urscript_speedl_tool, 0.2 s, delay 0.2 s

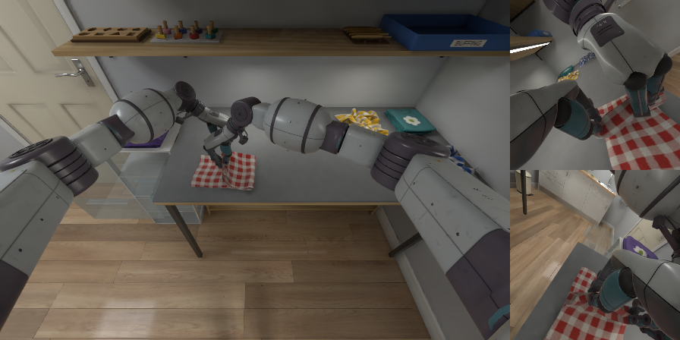R -136 582 549, 3 100 -1, -99 3 10, 0, tips 20 44 154, 30 60 154, 4 58 153. L -126 582 668, 14 99 -2, -99 14 -2, 0, tips 23 -49 154, 31 -67 156, 5 -62 153. Base. Head 0 49. Camera 1494, 0 75 66, 100 0 0

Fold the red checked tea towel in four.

speedl(in_tool([0.004, 0.094, 0.045, 0.04, -0.03, 0.07]), a=5) # right
rq_move(255) # right
set_thumb([0.000, 0.000, 0.000]) # right
set_index([0.000, 0.000, 0.000]) # right
set_middle([0.000, 0.000, 0.000]) # right
speedl(in_tool([-0.010, 0.105, 0.037, 0.02, -0.03, 0.00]), a=5) # left
rq_move(255) # left
set_thumb([0.000, 0.000, 0.000]) # left
set_index([0.000, 0.000, 0.000]) # left
set_middle([0.000, 0.000, 0.000]) # left
set_base([0.000, 0.000, 0.00])
set_head([0.00, 0.00])
